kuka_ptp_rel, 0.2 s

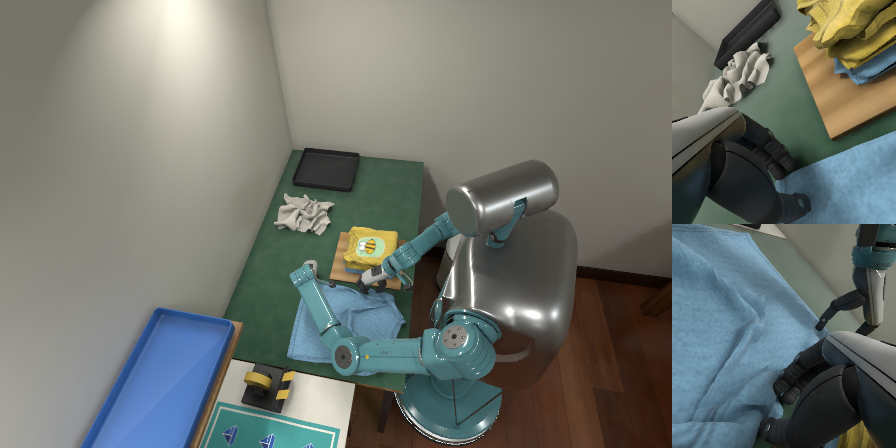R joints 30 19 -63 121 3 -86 44, 372 -4 18, 0 0 -100, 91 42 0, 26, tips 15 26 124, 21 67 125, 4 67 125. L joints 58 15 -54 66 60 -60 -26, 579 46 15, -2 3 -100, -50 87 3, 26, tips 15 -26 125, 21 -67 125, 5 -68 125. Torso joints 282. Base. Camera 168 592 1195, 30 -54 -78, -90 -42 -5

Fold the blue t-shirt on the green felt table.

R: PTP_REL {A1 -0.06, A2 0.08, A3 0.02, A4 -0.32, A5 0.00, A6 0.41, A7 -0.03}
R: GRIP(26.0)
L: PTP_REL {A1 -0.13, A2 -0.03, A3 -0.02, A4 -0.10, A5 -0.05, A6 0.15, A7 -0.08}
L: GRIP(26.3)
